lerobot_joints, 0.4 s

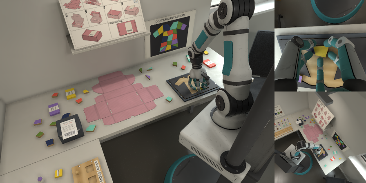R joints 34 20 128 -15 43 -33, 335 -237 838, -24 -5 -97, 95 20 -25, 42, tips 0 -29 147, 27 -9 146, 17 24 146, -17 24 146, -27 -9 147. Torso joints 619. Base. Camera -94 657 1688, 55 -48 -68, -69 -72 -6
{"j1.pos": 33.7, "j2.pos": 19.7, "j3.pos": 128.4, "j4.pos": -15.2, "j5.pos": 42.9, "j6.pos": -33.4, "grip.pos": 27, "thumb_x.pos": 0.0, "thumb_y.pos": -29.0, "thumb_z.pos": 146.9, "index_x.pos": 26.9, "index_y.pos": -9.5, "index_z.pos": 146.3, "middle_x.pos": 16.9, "middle_y.pos": 23.6, "middle_z.pos": 146.2, "ring_x.pos": -17.4, "ring_y.pos": 23.8, "ring_z.pos": 146.1, "little_x.pos": -27.2, "little_y.pos": -9.1, "little_z.pos": 146.7, "t1.pos": 618.6, "forward.pos": 0.0, "left.pos": 0.0, "turn_left.pos": 0.0}

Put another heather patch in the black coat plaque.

{"j1.pos": 33.2, "j2.pos": 18.2, "j3.pos": 127.9, "j4.pos": -14.1, "j5.pos": 44.5, "j6.pos": -34.7, "grip.pos": 23, "thumb_x.pos": 0.0, "thumb_y.pos": -23.0, "thumb_z.pos": 146.9, "index_x.pos": 22.9, "index_y.pos": -7.5, "index_z.pos": 147.3, "middle_x.pos": 14.9, "middle_y.pos": 19.6, "middle_z.pos": 147.2, "ring_x.pos": -15.4, "ring_y.pos": 20.8, "ring_z.pos": 147.1, "little_x.pos": -22.2, "little_y.pos": -7.1, "little_z.pos": 146.7, "t1.pos": 618.5, "forward.pos": 0.2, "left.pos": 0.2, "turn_left.pos": 0.0}
